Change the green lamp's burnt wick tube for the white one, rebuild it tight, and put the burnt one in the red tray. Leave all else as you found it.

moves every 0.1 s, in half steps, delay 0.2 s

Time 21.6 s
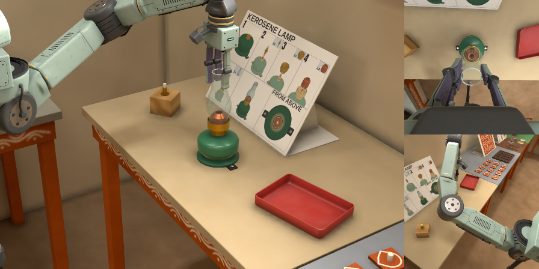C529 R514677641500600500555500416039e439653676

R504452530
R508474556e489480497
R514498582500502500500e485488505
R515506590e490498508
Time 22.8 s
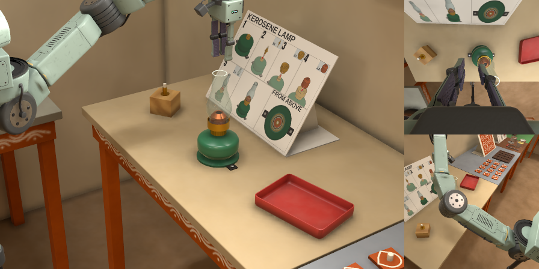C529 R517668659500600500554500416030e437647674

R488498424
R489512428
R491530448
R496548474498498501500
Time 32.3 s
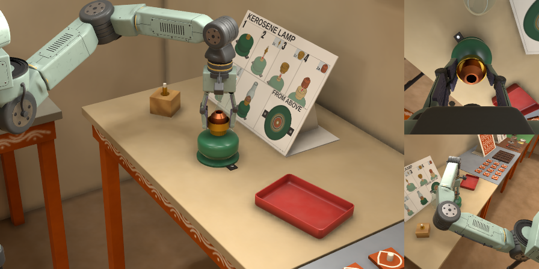C529 R514709641500600500600500506058e434657682

R500500500500386500500
R500500500501388502500e501506502
R500500500501386502500e503508501
R500500500500386500500
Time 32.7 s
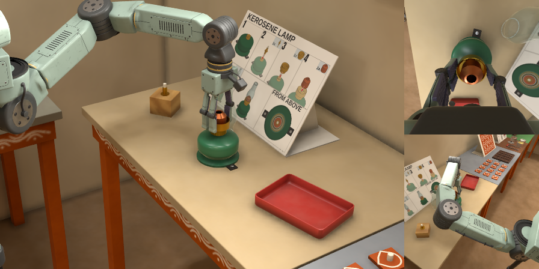C529 R514709641500600500562500579058e433654681

R500502500500386500500e499504503
R500502500500384500500
R500502500500384500500e499494498
R500502500500386500500e503506501
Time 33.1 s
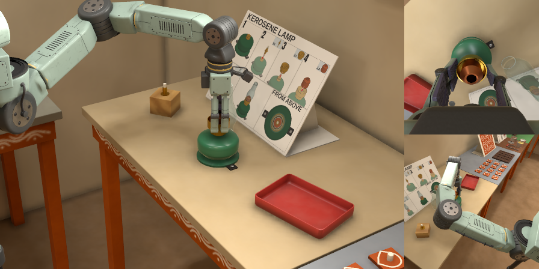C529 R514709641500600500494500600058e433654681

R500502500500386500500
R500502500500384500500e499496498
R500502500500386500500e503506501
R500502500500384500500
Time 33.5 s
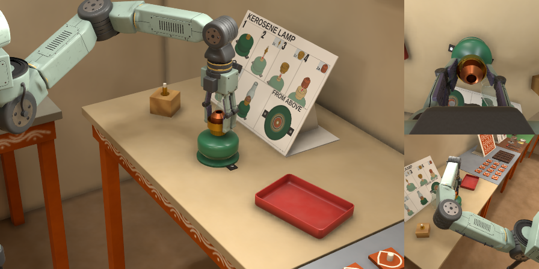C529 R514709641500600500422500562058e433654681

R500502500500388500500e502502499
R500502500501386502500e504508501
R500502500501390502500
R500502500500432500500
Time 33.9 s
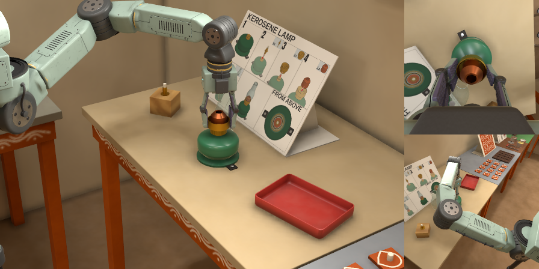C529 R514709641500600500404500474058e433654681

hold
hold
hold
R500500500500502500510
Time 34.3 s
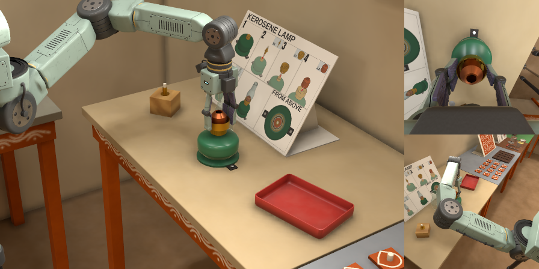C529 R514709641500600500422500437058e433653680

R501500502500508500509
R501500502500526500500
R500498500500550500500
R499498498501578502500
R502500499501600502500
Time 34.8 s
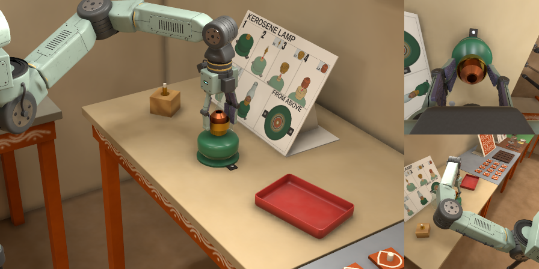C529 R514709641500600500419500441067e433653681

R502500499500612500500
R500500500500616500500
R498500501500612500500e506530506
R500500500500614500500
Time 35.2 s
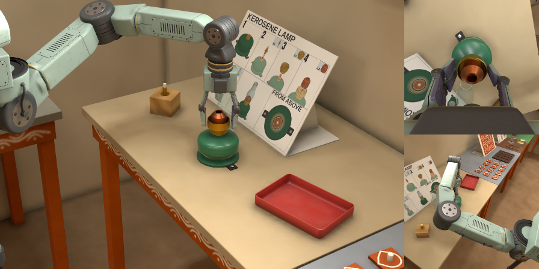C529 R514708641500600500400500508067e434657682

R500502500500614500500
R500500500500616500500
R500500500500614500500
R500500500500612500500e502500499
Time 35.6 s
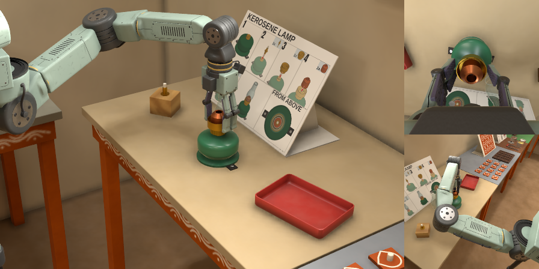C529 R514708641500600500438500579067e435663683

R500500500500612500500e499490498
R500500500500616500500
R500500500500614500500
R500502500500612500500e500500500
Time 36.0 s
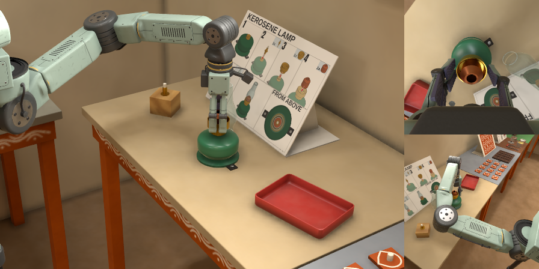C529 R514708641500600500517500599067e436664683

R500500500500612500500e497490499
R500500500500616500500
R500500500500616500500
R500500500500614500500e500500500
